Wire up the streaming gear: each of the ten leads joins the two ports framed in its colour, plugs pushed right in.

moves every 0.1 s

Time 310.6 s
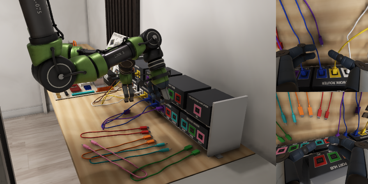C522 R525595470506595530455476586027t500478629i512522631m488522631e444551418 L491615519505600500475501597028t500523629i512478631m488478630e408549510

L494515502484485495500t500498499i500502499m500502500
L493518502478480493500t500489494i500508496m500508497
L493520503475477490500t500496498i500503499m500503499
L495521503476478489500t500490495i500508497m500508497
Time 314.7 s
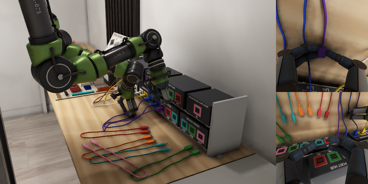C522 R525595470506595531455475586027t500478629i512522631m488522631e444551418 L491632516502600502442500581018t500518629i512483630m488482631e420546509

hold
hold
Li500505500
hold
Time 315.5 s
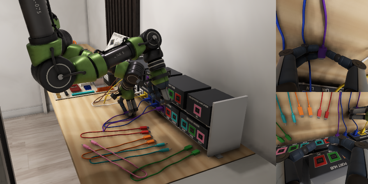C522 R525595470506595531455475586027t500478629i512522631m488522631e444551418 L491632516501600502442499581015t500516628i512485630m488484630e420546509

L499502500
Lt500487493
hold
hold
L499495500
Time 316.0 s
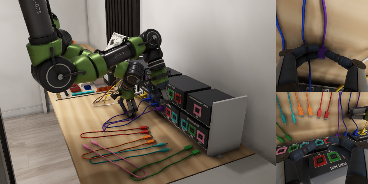C522 R525595470506595531455475586027t500478629i512522631m488522631e444551418 L491632516501600502442499581014t500515627i512485630m488484630e420546509

L499487500
L499475500500501499500
L500464501500502498500
L500454502500505497500
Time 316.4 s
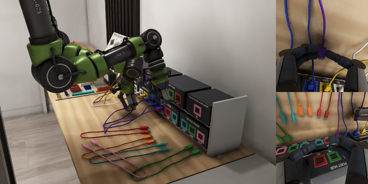C522 R525595470506595531455475586027t500478629i512522631m488522631e444551418 L491625516502600502443500582014t500515627i512485630m488484630e417547509

L503447505501508495500
L507445510501511494500
L513446515501512494500
L516451518501511495500
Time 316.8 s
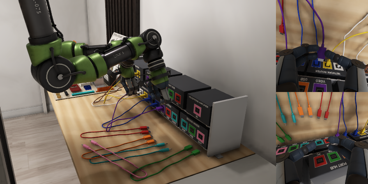C522 R525595470506595531455475586027t500478629i512522631m488522631e444551418 L495605520510600502454503589013t500514627i512485630m488483631e411549510

L516457518501509495500
L514466515501506496500
L511475512t500490494m500512494
L506485507500502499500
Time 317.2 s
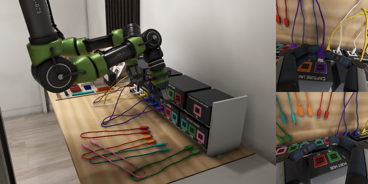C522 R525595470506595531455475586027t500478629i512522631m488522631e444551418 L500594525514599502460504592013t500514627i512485630m488483631e413548511

hold
hold
hold
hold
R499499500 L499499500
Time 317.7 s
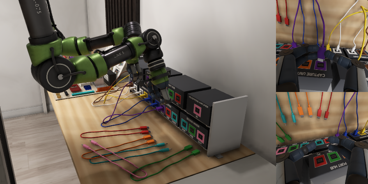C522 R525595470506595531455475586027t500478629i512522631m488522631e444551418 L500593526514599501461504592013t500514627i512485630m488483631e413548511

R499494500e501495501 L499494500e501495500
R499486500e501486501 L499486500e501486500
R499477500e501478501 L499477500e501478500
R499473500e501474501 L499473499e501474500
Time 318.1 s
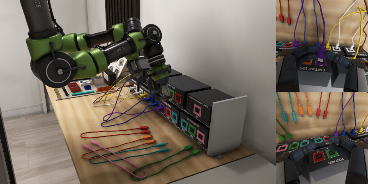C522 R525590470506595531455475586027t500478629i512522631m488522631e444547418 L500588526514599501461504592013t500514627i512485630m488483631e413544511

R499473500e501474501 L499474499t500490495m500513492e501473500
R499479500e501478501 L499480500e501478500
L499489500
hold
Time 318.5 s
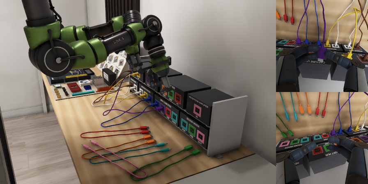C522 R525584470506595531455475586027t500478629i512522631m488522631e444539418 L500582525514599501461504592013t500514627i512485630m488483631e413537511

hold
hold
hold
hold
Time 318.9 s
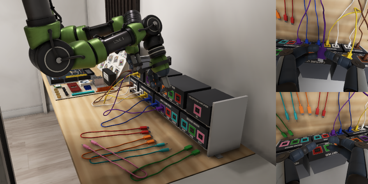C522 R525584470506595531455475586027t500478629i512522631m488522631e444539418 L500582525514599501461504592013t500514627i512485630m488483631e413537511

L495507498
L491516495500499501500
L485529492
L481538489500498502500
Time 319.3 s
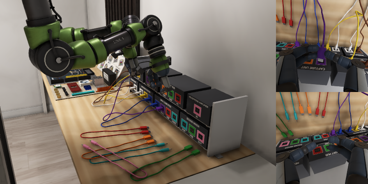C522 R525584470506595531455475586027t500478629i512522631m488522631e444539418 L497588524513599502460504592013t500514627i512485630m488483631e411537511

L478546488500498503500
L480546489500497504500
L497525498500497504500
L517499509500497504500
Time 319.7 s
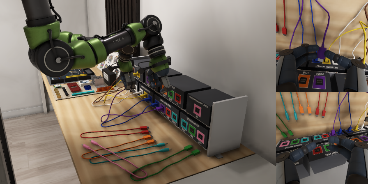C522 R525584470506595531455475586027t500478629i512522631m488522631e444539418 L493601521508600502457502590013t500514627i512485630m488483631e409538510

L532482517500497503500
L535480519t500491496
L530488516
L524495512
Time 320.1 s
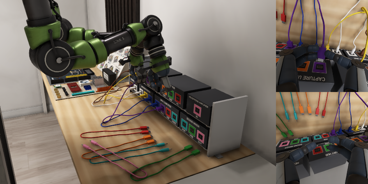C522 R525584470506595531455475586027t500478629i512522631m488522631e444539418 L504596527506600502455501589013t500514627i512485630m488483631e421534511

L514500507500500500500
hold
hold
hold
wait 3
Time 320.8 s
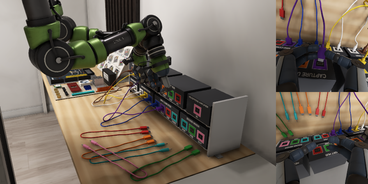C522 R525584470506595531455475586027t500478629i512522631m488522631e444539418 L507596528506600502455501589013t500515628i512485630m488483631e425533512

L498499500497500500500
L498499500494500499500
L498499500491501499500
L498499500489501499500
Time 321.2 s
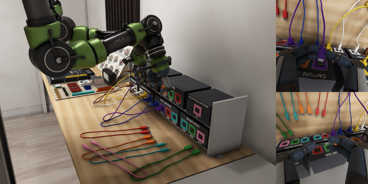C522 R525584470506595531455475586027t500478629i512522631m488522631e444539418 L507596528506600496455506589013t500515628i512485630m488483631e425533513

L498499501490501499500
L498499500491500499500
hold
L498500500497500499500
